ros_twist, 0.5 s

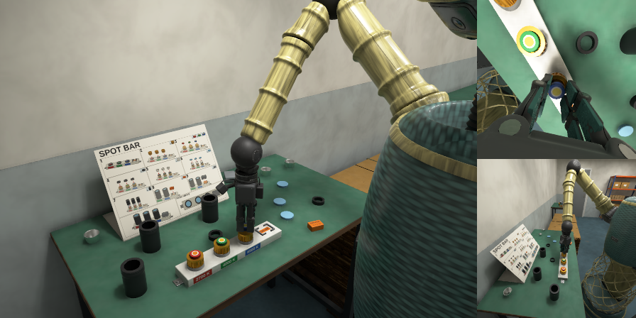R 544 -135 892, 1 0 -100, 42 -91 1, 27. Base. Camera 111 634 1496, 47 -78 -41, -86 -51 0

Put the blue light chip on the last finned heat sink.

twist: {linear: {x: 0.001, y: 0.000, z: -0.023}, angular: {x: 0.00, y: 0.00, z: 0.00}}
gripper: {position: 0.022}
cmd_vel: {linear: {x: 0.000, y: 0.000}, angular: {z: 0.000}}
